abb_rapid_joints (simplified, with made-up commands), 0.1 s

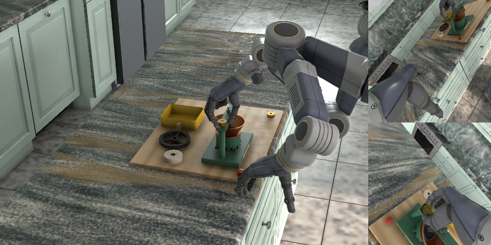R joints -10 25 7 107 1 -95 -6, 508 -150 1042, -1 1 -100, 99 16 -1, 27, tips 17 28 124, 24 69 125, 6 70 125, -10 43 56, -22 42 51. L joints -21 100 102 122 -66 -101 -135, 368 290 1084, 0 0 -100, -82 57 0, 96, tips 15 12 123, 21 -105 124, 4 -106 125, -13 -107 122, -28 -104 102. Torso joints 696. Base. Camera 384 1392 1865, 14 -87 -47, -99 -14 -3
T_ROB_R: MoveAbsJ [-10.0,25.0,6.6,107.0,1.3,-95.2,-5.7], v10, fine, tool0;
T_ROB_R: g_MoveTo 26.9;
T_ROB_R: Set_thumb [16.5,27.6,123.5];
T_ROB_R: Set_index [24.3,69.3,125.2];
T_ROB_R: Set_middle [6.5,69.7,125.2];
T_ROB_R: Set_ring [-9.9,43.0,56.2];
T_ROB_R: Set_little [-22.0,42.0,51.1];
T_ROB_L: MoveAbsJ [-21.3,100.1,101.9,121.9,-66.3,-100.9,-135.2], v10, fine, tool0;
T_ROB_L: g_MoveTo 96.0;
T_ROB_L: Set_thumb [15.1,12.3,123.0];
T_ROB_L: Set_index [21.1,-105.3,124.3];
T_ROB_L: Set_middle [4.0,-106.4,125.0];
T_ROB_L: Set_ring [-12.5,-106.9,121.6];
T_ROB_L: Set_little [-28.1,-104.4,102.2];
Set_torso [695.7];
Set_base [0.0,0.0,0.0];

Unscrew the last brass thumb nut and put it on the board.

T_ROB_R: MoveAbsJ [-19.5,25.7,6.5,105.8,-20.3,-97.6,21.6], v400, fine, tool0;
T_ROB_R: g_MoveTo 29.0;
T_ROB_R: Set_thumb [15.5,24.9,123.5];
T_ROB_R: Set_index [24.1,68.6,125.1];
T_ROB_R: Set_middle [6.5,69.1,125.1];
T_ROB_R: Set_ring [-9.9,41.3,59.0];
T_ROB_R: Set_little [-20.9,40.0,53.9];
T_ROB_L: Set_thumb [15.1,12.0,123.1];
T_ROB_L: Set_index [21.1,-105.7,124.2];
Set_base [-0.1,-0.1,0.0];
